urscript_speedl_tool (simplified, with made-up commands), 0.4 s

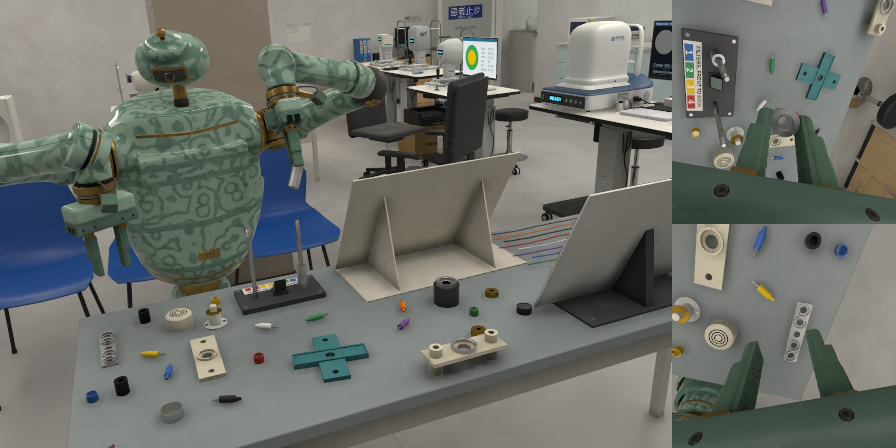R -426 399 967, 1 100 0, -67 0 -74, 40. L -101 292 1196, 14 92 -38, 27 -40 -88, 21. Base. Camera 603, -2 34 94, 100 7 0

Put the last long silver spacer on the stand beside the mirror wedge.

right: speedl(in_tool([0.000, 0.000, 0.000, 0.00, 0.00, 0.00]), a=5)
right: rq_move(163)
left: speedl(in_tool([-0.172, -0.069, 0.071, 0.07, 0.12, 1.81]), a=5)
left: rq_move(255)
set_base([0.000, 0.000, 0.000])
